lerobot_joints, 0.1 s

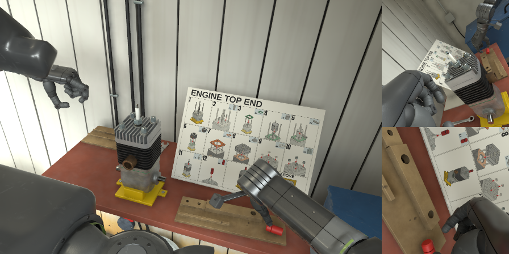R joints 98 82 -99 126 48 -65 27, 451 -390 61, 5 -44 -90, 94 32 -10, 19, tips 15 23 124, 15 71 126, 6 43 74, -10 40 66, -22 39 59. L joints 117 66 -92 108 134 -50 -38, 467 162 262, 11 -36 -93, -29 88 -37, 17, tips 17 -24 106, 17 -69 108, 6 -44 74, -10 -40 66, -21 -39 59. Torso joints 187. Base. Camera -108 -326 633, 82 23 -52, 30 -95 5
{"right_j1.pos": 98.2, "right_j2.pos": 82.5, "right_j3.pos": -98.7, "right_j4.pos": 126.3, "right_j5.pos": 47.7, "right_j6.pos": -64.6, "right_j7.pos": 26.6, "right_grip.pos": 20, "right_thumb_x.pos": 14.8, "right_thumb_y.pos": 23.0, "right_thumb_z.pos": 124.1, "right_index_x.pos": 15.3, "right_index_y.pos": 70.7, "right_index_z.pos": 125.6, "right_middle_x.pos": 6.0, "right_middle_y.pos": 43.4, "right_middle_z.pos": 74.3, "right_ring_x.pos": -9.7, "right_ring_y.pos": 40.2, "right_ring_z.pos": 65.8, "right_little_x.pos": -21.6, "right_little_y.pos": 39.2, "right_little_z.pos": 59.3, "left_j1.pos": 116.7, "left_j2.pos": 66.3, "left_j3.pos": -92.4, "left_j4.pos": 108.3, "left_j5.pos": 133.8, "left_j6.pos": -50.3, "left_j7.pos": -38.0, "left_grip.pos": 18, "left_thumb_x.pos": 16.9, "left_thumb_y.pos": -24.2, "left_thumb_z.pos": 106.2, "left_index_x.pos": 17.2, "left_index_y.pos": -69.5, "left_index_z.pos": 107.8, "left_middle_x.pos": 5.8, "left_middle_y.pos": -43.7, "left_middle_z.pos": 73.8, "left_ring_x.pos": -9.5, "left_ring_y.pos": -40.1, "left_ring_z.pos": 65.8, "left_little_x.pos": -20.9, "left_little_y.pos": -38.7, "left_little_z.pos": 59.4, "t1.pos": 187.2, "forward.pos": 0.0, "left.pos": 0.0, "turn_left.pos": 0.0}

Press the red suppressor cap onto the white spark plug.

{"right_j1.pos": 101.6, "right_j2.pos": 78.9, "right_j3.pos": -104.4, "right_j4.pos": 127.7, "right_j5.pos": 39.9, "right_j6.pos": -72.8, "right_j7.pos": 38.8, "right_grip.pos": 20, "right_thumb_x.pos": 14.9, "right_thumb_y.pos": 22.8, "right_thumb_z.pos": 124.2, "right_index_x.pos": 15.1, "right_index_y.pos": 70.5, "right_index_z.pos": 125.5, "right_middle_x.pos": 6.2, "right_middle_y.pos": 43.4, "right_middle_z.pos": 75.0, "right_ring_x.pos": -9.8, "right_ring_y.pos": 40.9, "right_ring_z.pos": 65.9, "right_little_x.pos": -21.3, "right_little_y.pos": 38.5, "right_little_z.pos": 59.5, "left_j1.pos": 116.8, "left_j2.pos": 66.3, "left_j3.pos": -92.4, "left_j4.pos": 108.3, "left_j5.pos": 133.8, "left_j6.pos": -50.3, "left_j7.pos": -37.9, "left_grip.pos": 18, "left_thumb_x.pos": 16.9, "left_thumb_y.pos": -24.0, "left_thumb_z.pos": 106.2, "left_index_x.pos": 17.1, "left_index_y.pos": -69.2, "left_index_z.pos": 107.0, "left_middle_x.pos": 5.8, "left_middle_y.pos": -43.7, "left_middle_z.pos": 73.9, "left_ring_x.pos": -9.5, "left_ring_y.pos": -40.2, "left_ring_z.pos": 65.8, "left_little_x.pos": -20.8, "left_little_y.pos": -38.8, "left_little_z.pos": 58.6, "t1.pos": 186.9, "forward.pos": 0.0, "left.pos": 0.2, "turn_left.pos": 0.0}
